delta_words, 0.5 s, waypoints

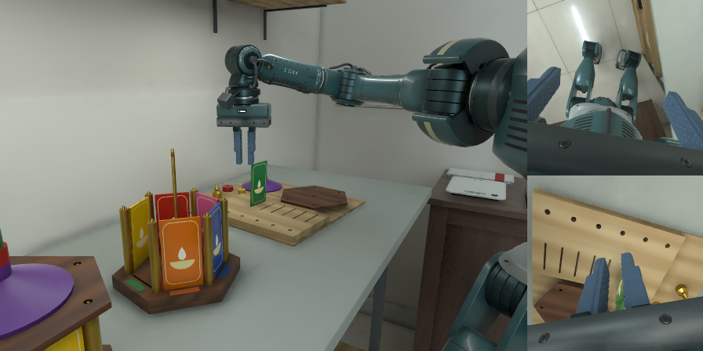R -40 184 837, 1 100 1, -99 1 15, 15. L 192 -106 329, 0 100 0, -48 0 88, 110. Base. Camera 345, 0 26 97, 100 -1 0

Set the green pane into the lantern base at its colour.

R right 31 down 10 away 97 cw 29 tipleft 1 L right 0 B500500500
